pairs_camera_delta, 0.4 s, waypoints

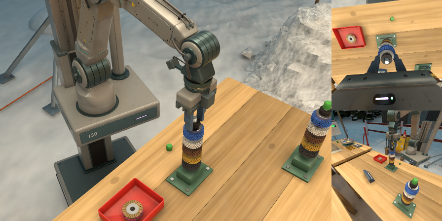R 78 29 915, 0 74 67, 66 -51 56, 40. Camera 869, 0 -75 -67

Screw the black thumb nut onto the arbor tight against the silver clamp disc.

position x=-1 y=+0 z=+0 rotation rx=+0.1 ry=-42.8 rz=-38.4
